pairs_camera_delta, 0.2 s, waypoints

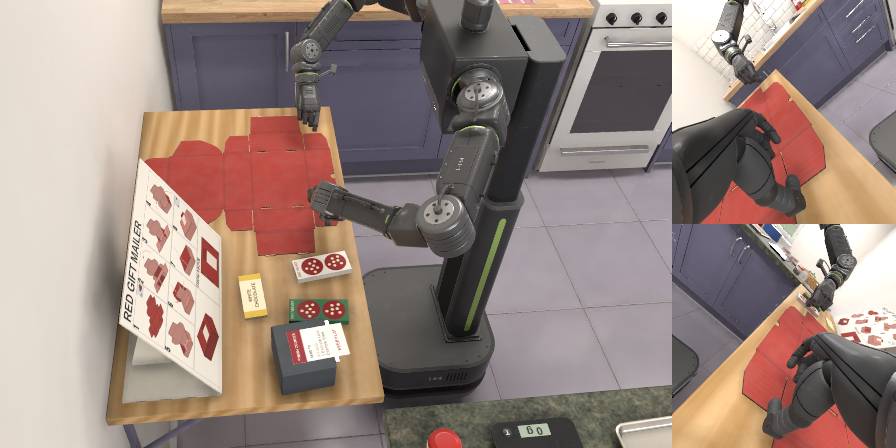R -64 -273 1865, -3 78 62, 13 62 -78, 26, tips 13 12 92, 13 66 92, 5 37 62, -9 34 55, -18 33 50. L -24 -29 1636, -7 58 81, 11 81 -57, 28, tips 13 -12 91, 13 -67 91, 5 -37 62, -8 -34 56, -18 -33 50. Base. Camera 1200, 5 -69 -72

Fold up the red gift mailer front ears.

R: position x=-1 y=+16 z=+15 rotation rx=+0.0 ry=-0.1 rz=+0.1 grip=-2 thumb thumb_x=+0 thumb_y=+2 thumb_z=-2 index index_x=+0 index_y=-1 index_z=-1 middle middle_x=+0 middle_y=+0 middle_z=+1 ring ring_x=+1 ring_y=+0 ring_z=+0 little little_x=+0 little_y=+0 little_z=+0 | L: position x=-1 y=+15 z=+17 rotation rx=-0.1 ry=-0.1 rz=+0.0 grip=-4 thumb thumb_x=+0 thumb_y=-5 thumb_z=+0 index index_x=+0 index_y=+3 index_z=-1 middle middle_x=+0 middle_y=+0 middle_z=-1 ring ring_x=+0 ring_y=+0 ring_z=-1 little little_x=+0 little_y=+0 little_z=+0 | base forward=+0 left=+0 turn_left=+0.0
